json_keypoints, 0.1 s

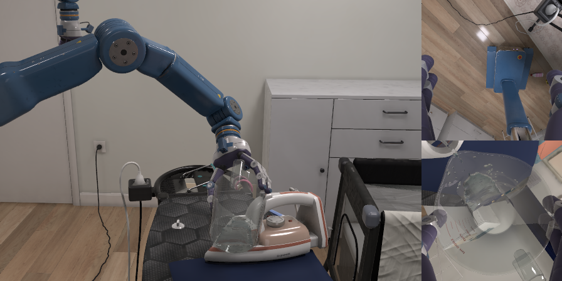R 514 -567 1048, -46 -67 -58, 46 -74 49, 110, tips 0 -62 146, 12 66 147, -12 64 147. L 547 225 1241, 0 0 -100, 0 -100 0, 126, tips 0 75 145, 12 -74 147, -12 -74 147. Camera -176 -1224 1472, 65 70 -30, 73 -68 1
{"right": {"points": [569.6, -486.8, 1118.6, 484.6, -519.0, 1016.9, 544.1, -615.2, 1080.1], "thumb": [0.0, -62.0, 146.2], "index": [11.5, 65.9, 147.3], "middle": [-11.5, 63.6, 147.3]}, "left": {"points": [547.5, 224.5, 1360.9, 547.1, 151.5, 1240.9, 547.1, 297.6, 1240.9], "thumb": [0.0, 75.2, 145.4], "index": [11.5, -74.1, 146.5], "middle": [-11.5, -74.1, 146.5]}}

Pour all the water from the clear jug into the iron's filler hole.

{"right": {"points": [571.0, -484.2, 1117.1, 487.8, -523.8, 1021.2, 541.9, -607.8, 1077.5], "thumb": [0.0, -34.7, 147.9], "index": [11.5, 46.9, 150.4], "middle": [-11.5, 37.3, 150.0]}, "left": {"points": [547.1, 224.9, 1360.9, 546.9, 151.9, 1240.9, 546.9, 298.0, 1240.9]}}
